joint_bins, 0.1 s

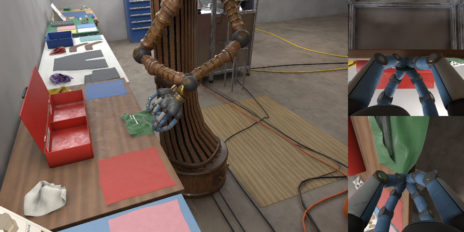R joints -13 -40 38 120 -16 -102 -26, 85 -621 876, -45 -50 -74, 88 -8 -47, 2, tips 0 -11 177, 11 1 177, 0 11 176, -10 -1 175. L joints -37 48 -108 76 60 -10 -57, -43 -482 869, -55 -65 -53, 78 -17 -60, 6, tips 0 14 175, 11 2 173, -1 -12 173, -11 -1 173. Torso joints 532. Base. Camera 715 -1546 1599, -42 75 -51, 88 47 -3

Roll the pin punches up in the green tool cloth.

129 128 129 129 130 129 127 0 128 128 128 128 128 128 128 128 128 128 128 128 128 127 129 129 127 127 128 0 128 128 128 128 128 128 128 129 128 129 129 128 128 128 128 128
